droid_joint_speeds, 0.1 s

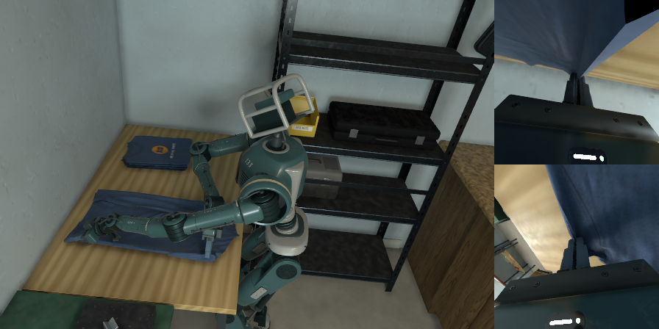R joints 72 -3 -106 108 53 -59 -56, 241 176 832, 3 46 -89, -7 -89 -46, 3. L joints 71 14 -98 38 36 -23 -118, 768 168 830, 82 -6 -57, 7 100 0, 2. Torso joints 390. Base. Camera 111 1297 2025, 1 -83 -55, -99 -8 9

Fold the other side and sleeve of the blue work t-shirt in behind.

[0.07, 0.09, 0.01, 0.17, -0.08, 0.02, 0.08, 0.99, 0.04, 0.04, 0.02, 0.15, -0.06, -0.12, 0.06, 1.00, 0.004, 0.000, 0.000, 0.00]
